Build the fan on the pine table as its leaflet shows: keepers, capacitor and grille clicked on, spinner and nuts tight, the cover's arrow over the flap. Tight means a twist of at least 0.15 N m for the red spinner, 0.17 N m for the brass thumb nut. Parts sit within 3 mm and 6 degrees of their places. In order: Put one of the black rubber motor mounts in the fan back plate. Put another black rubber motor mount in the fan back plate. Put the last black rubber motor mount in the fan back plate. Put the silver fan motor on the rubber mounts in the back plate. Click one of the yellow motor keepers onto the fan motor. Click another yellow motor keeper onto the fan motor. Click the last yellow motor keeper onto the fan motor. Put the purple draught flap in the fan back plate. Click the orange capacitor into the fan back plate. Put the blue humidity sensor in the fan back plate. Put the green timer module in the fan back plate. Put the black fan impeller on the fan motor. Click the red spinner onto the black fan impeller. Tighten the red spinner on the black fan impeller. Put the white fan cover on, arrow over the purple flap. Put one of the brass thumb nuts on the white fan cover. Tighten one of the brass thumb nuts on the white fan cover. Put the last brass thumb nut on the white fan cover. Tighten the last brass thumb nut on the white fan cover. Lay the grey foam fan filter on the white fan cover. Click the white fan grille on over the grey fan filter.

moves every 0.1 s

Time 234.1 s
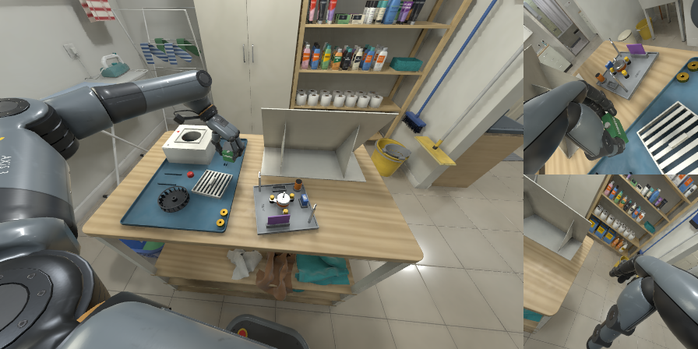C546 R623537282500600500525500597096t517487622i529606623m506607625r482607621e628560209 L473601373499600500405499532039t517482624i526427625m506426625r486457557e408539309 E515545

L550492483500491499500e504493501
L550494482500490499500e505494502
L549496480500488499500e506494503
L548499479500487500500e507490502
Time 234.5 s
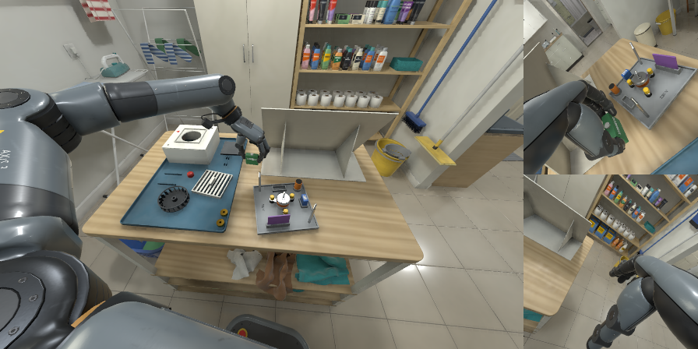C546 R623537282500600500525500597096t517487622i529606623m506607625r482607621e628560209 L492598366500600500402500520039t517482624i526427625m506426624r486457557e410536310 E515545

L546506477500485500500
L543513477500484500500
L534524480501486499500
L524531485501489499500
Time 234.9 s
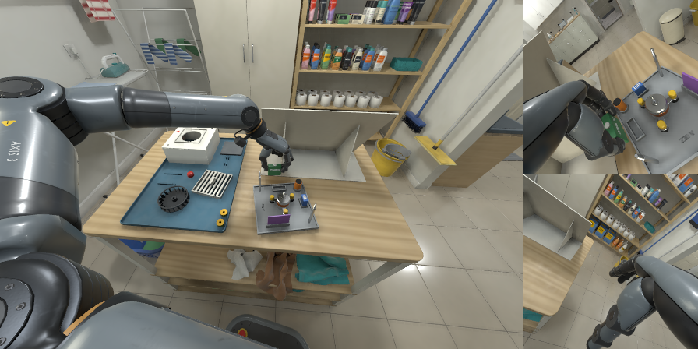C546 R623537282500600500525500597096t517487622i529606623m506607625r482607621e628560209 L513604355499600500400499495038t517482624i526427625m506426624r486457557e415533312 E515545

L512530492500493499500e508502505
L504523497e506503504
L500512500e502504502
L499505500t502482497i499509499m500508498r500500499
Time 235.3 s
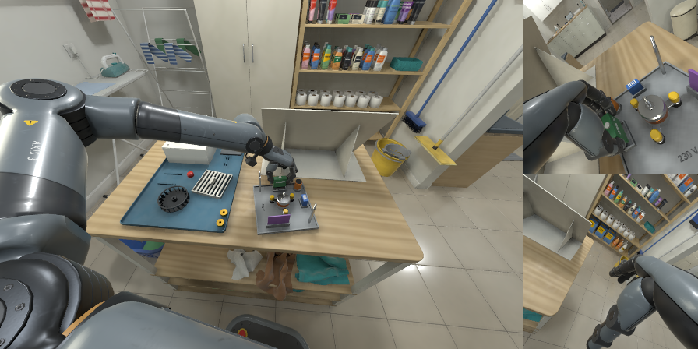C546 R623537282500600500525500597096t517487622i529606623m506607625r482607621e628559209 L517613353500600499401500489038t517482624i526427625m506426624r486457557e417535314 E515545

hold
hold
L500501499505500499500
L500503499509501498500
